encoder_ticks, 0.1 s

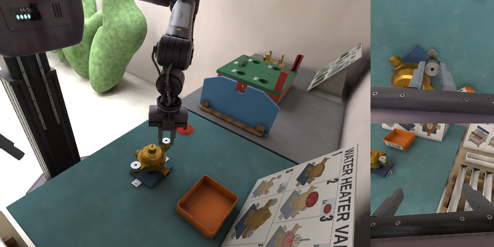R joints -22 127 -44 144 40 -18 -103, 385 -271 193, 74 30 -60, 42 -91 5, 110. L joints 86 29 -104 89 -74 -3 102, 493 118 88, 0 0 -100, 75 67 0, 25. Torso joints 745. Base. Camera 799 -279 548, -42 68 -61, 80 59 11
1795,3496,1548,3686,2499,1841,877,110,3027,2375,866,3058,1207,2012,3205,25,745,0,0,2048

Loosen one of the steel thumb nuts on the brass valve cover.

1795,3497,1548,3687,2499,1841,877,110,3025,2380,868,3063,1206,2008,3513,0,745,0,0,2048
